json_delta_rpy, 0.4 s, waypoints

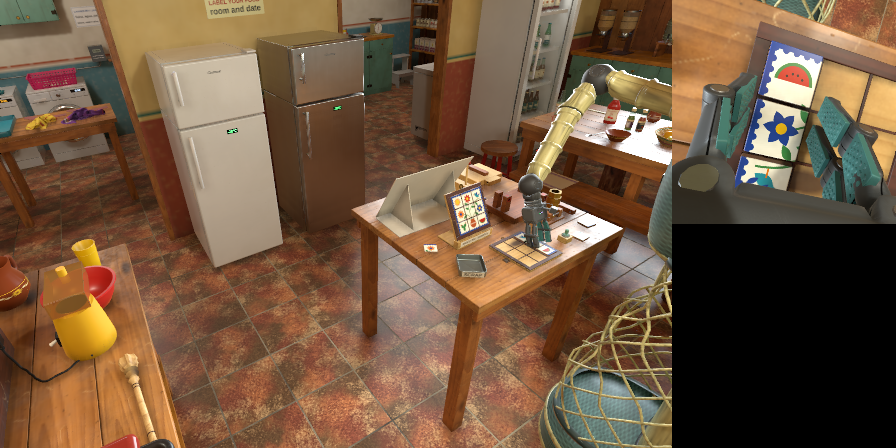R 498 40 42, -39 6 -92, 14 99 0, 60. Base. Camera -76 1477 1001, 68 -51 -53, -62 -78 -5

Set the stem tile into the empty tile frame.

{"arm": {"position": {"x": 9.9, "y": -16.1, "z": 34.6}, "rotation": {"roll": 0.9, "pitch": -4.9, "yaw": -6.9}}}
